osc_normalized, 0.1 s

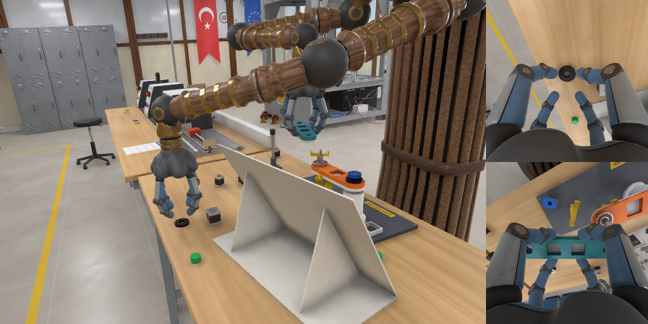R 421 17 225, 0 -1 -100, 86 51 0, 69, tips 0 -44 178, 43 -1 178, -1 45 178, -45 0 178. L 855 95 59, 0 0 -100, -76 -65 0, 57, tips 0 39 179, 39 0 179, 0 -38 179, -39 0 179. Base. Camera 890 993 491, -24 -91 -33, -96 27 -6

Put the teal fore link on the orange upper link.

[-0.068, 0.059, -0.015, -0.001, 0.001, -0.076, 0.45, 0.000, 0.000, 0.000, 0.000, 0.000, 0.000, 0.000, 0.000, 0.000, 0.000, 0.000, 0.000, 0.000, 0.000, 0.000, 0.000, 0.000, 0.000, 0.41, 0.000, 0.000, 0.000, 0.000, 0.000, 0.000, 0.000, 0.000, 0.000, 0.000, 0.000, 0.000, 0.000, 0.000, 0.000]
